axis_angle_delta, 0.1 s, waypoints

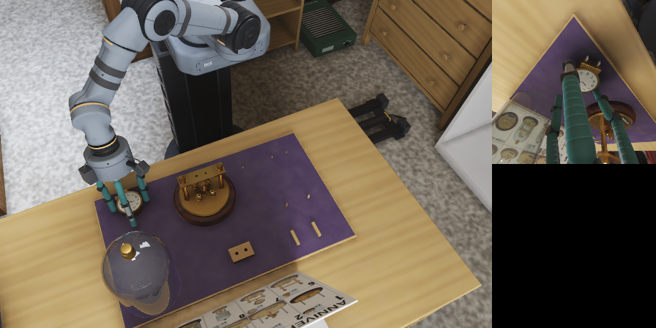R 457 -363 39, 30 -2 -95, -95 6 -30, 83. Base. Camera 1005 -293 975, -49 23 -84, 41 91 0

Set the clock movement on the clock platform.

position: 0.0 0.1 0.0; rotation: 0.04 0.21 -0.98 0.5; gripper: 8.8
base: 0.0 0.0 0.0
